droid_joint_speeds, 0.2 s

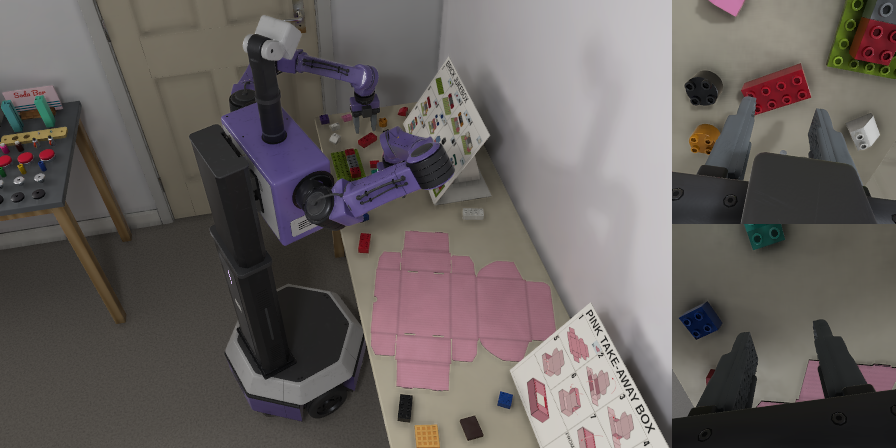R joints 131 34 48 129 90 68 -11, 365 -111 92, 0 0 -100, 94 -35 0, 48. L joints 85 58 89 109 -61 -104 -26, 479 234 67, 0 0 -100, -94 35 0, 47. Torso joints 682. Base. Camera -421 -1233 1479, 31 60 -74, 86 -51 -5

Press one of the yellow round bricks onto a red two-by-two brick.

[0.00, 0.00, 0.00, -0.01, 0.00, 0.00, 0.00, 0.48, -0.04, -0.35, -0.01, -0.94, -0.02, 0.11, -0.62, 0.50, 0.000, 0.000, 0.000, 0.00]
